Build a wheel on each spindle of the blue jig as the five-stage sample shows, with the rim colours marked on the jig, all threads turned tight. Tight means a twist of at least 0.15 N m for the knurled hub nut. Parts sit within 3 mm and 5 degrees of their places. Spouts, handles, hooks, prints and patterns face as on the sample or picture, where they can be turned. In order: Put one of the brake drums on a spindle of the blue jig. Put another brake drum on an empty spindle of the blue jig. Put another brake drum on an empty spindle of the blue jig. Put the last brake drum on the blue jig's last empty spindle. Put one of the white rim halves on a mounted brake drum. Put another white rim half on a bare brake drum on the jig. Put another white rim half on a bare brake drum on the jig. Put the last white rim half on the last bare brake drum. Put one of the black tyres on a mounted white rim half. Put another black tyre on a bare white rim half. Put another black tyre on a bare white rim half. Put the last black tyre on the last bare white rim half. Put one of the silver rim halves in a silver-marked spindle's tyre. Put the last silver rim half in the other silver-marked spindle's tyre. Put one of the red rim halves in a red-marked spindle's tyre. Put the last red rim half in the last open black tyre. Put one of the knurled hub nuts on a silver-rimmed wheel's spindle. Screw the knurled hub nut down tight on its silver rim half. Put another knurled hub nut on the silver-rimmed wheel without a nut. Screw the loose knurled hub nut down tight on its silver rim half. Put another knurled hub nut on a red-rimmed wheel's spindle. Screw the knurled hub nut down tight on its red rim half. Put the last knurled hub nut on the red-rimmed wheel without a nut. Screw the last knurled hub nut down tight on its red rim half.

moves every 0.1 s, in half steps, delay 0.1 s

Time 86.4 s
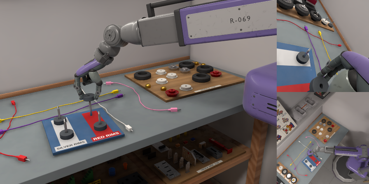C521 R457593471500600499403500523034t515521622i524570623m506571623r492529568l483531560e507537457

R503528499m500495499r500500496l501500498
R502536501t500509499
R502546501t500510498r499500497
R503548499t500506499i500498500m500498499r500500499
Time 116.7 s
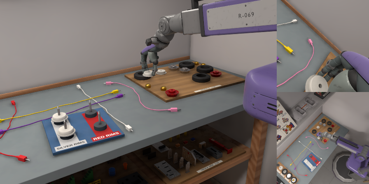C521 R510591527500600501442500582037t515519622i524572623m506571623r492529567l483531559e545536489

R443494402497498501500t501514497i499491499m500493498
R445494398t501513498m500494499r500500497l500500499
R447494399t501511498i499493499m500495499
R447494399499498502500t501508499i499495499m500497499r499501498
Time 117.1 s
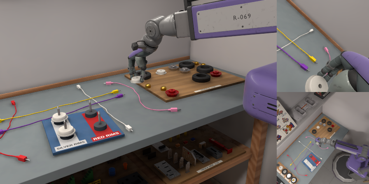C521 R499590509500600500442500581038t514519622i524572623m506571623r492528565l483531557e536535472

R449494400t501506499i499496499m500498499r499501500l501500502
R451494397t501505499r499501502l501500504
R451494397500498500500t501506499m500498500r500501503l501500505
R452494398t501512498i499494499m500496499r500500501l501500503
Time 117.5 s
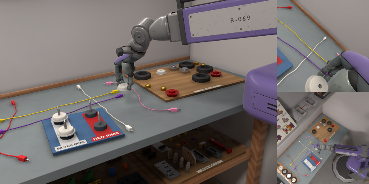C521 R486589485500600500441500581039t515518622i524572623m506572623r492529566l483531559e528534454

R453494396497498501500t501517496i499491499m500493498r500500498l501500500
R455494397497498501500r500500496l501500499
R456496400l501500498
R460498405t501513498i499492499m500494499r500500497
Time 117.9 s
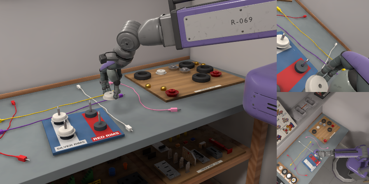C521 R477588466500600500440500580038t515519622i524572623m506571623r492529566l483531559e520533437

R468500422499498502500t501510498i499493499m500495499
R480504445t501508499i499494499m500496499
R490506470t501507499i499495499m500497499
R496504488498498499500t501505499i500496499m500498499r499500500l501500503
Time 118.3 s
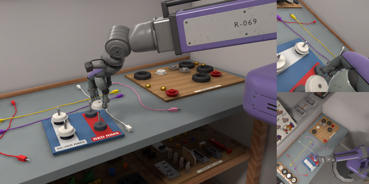C521 R470589449500600501440499580038t515518622i524572623m506571623r492529565l483531557e514534424

Rr499500502l500500504
Rt501510498i500495499m500497499
Rt501515497i499493499m500495499r500500499l501500501
Rt501520496i498490499m500492498r500500497l501500499
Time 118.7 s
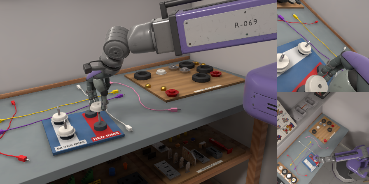C521 R469589448500600500439500579038t515518622i524572623m506571623r492529567l482531560e513534423

Ri498489499l501500498
R503498502t501517496r500500497
Rt501513497i499491498m500493498r500500497
Rt501509498i499493499m500495499l501500499
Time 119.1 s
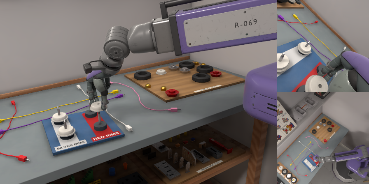C521 R469589448500600500439500579037t514519622i524572623m506571623r492529565l483530558e513534423

Rt501507499i499495499m500497499l501500500
Rt501506499m500498499r499501500l501501502
R502500501t501505500i500496500m500499500r499501502l501501504
R499508502t501506499m500498500r499501503l501500505
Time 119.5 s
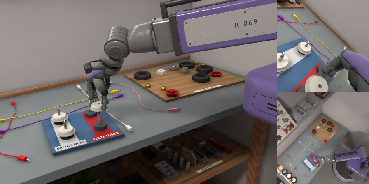C521 R469589448500600500439500579039t515518622i524572623m506571623r492529565l483531558e513534423

R499516502t501509498i500495499l501500503
R500522500t501507499i499496499
R502522501t501505499l501500502
R502522501r500500501l501500503
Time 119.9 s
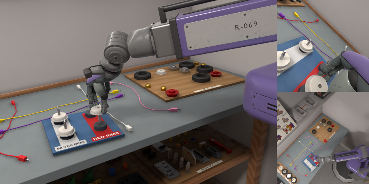C521 R469593448500600500439500579039t515518622i524572623m506572623r492530568l483531561e513537423

R502524501t500508499i499494500m500497499l501500502
R502530501t500511498i499494499m500496498r500500497l501500499
R502534501t500509499i500495499m500497499r500500497
R502532501t501503500i500499500m500499500r500500499l501500500
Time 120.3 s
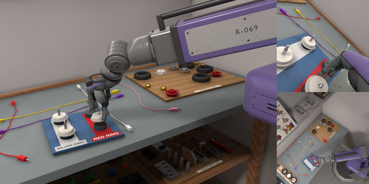C521 R469599448500600500439500579038t514518622i524572623m506571623r492530569l483530561e512541423

R502522501t501499500i500501500m500501501r500500502l500500501
R503512499
Rt500499500i500501500m500501500l500500501
Rt500499500i500501500m500502500
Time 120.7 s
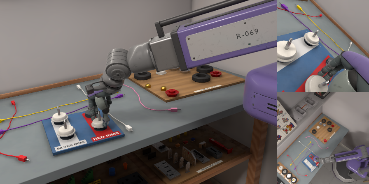C521 R469603448500600500439500579041t515516622i524573623m506572624r492530570l483530561e512546423

Rt500497500i500504500m500504500
Rt500494500i500510500m500510500r500500502l500501502
Rm500510500r499501503l500501504
Rt500497500m500506500l500501505
Rt500501500i500501500r499501503l500502504
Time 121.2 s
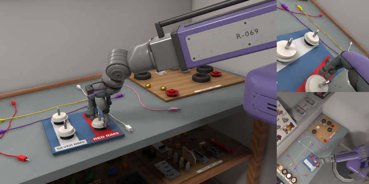C521 R469604448500600500439500579055t515511622i524582623m506582624r492530572l482531564e512546423

R501496503r500501503l500501502
R505484510l500501502
R511472523r500500502l500500502
R524468550
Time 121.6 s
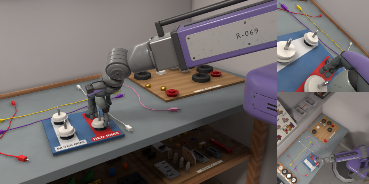C521 R469602449500600500439500579056t515512622i524583623m506583624r491531576l482532567e512545424

R532472574l500500502
R540482592500502500500
R543490599l500500502
R543494602
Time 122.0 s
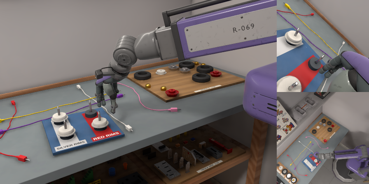C521 R475597463500600500439501580056t515512622i524583623m506583624r491531578l482532569e518541435

R545496603
R545496603
R544496600502502501500
R543496599
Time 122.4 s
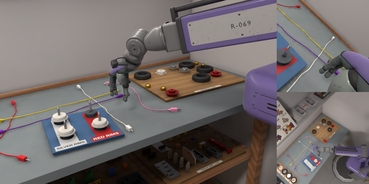C521 R483597481500600499440501580056t515512622i524583623m506583624r491531578l482532570e525540452

R544496600
R544494600
R545494603
R544496600
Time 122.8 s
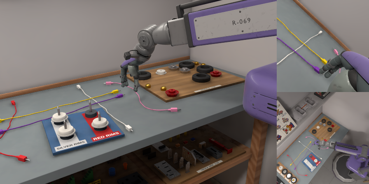C521 R493596505500600499440500580056t515512622i524583623m506583624r491531578l482532570e531540469

R544498600
R544496600
R546496601500502500500
R546496601
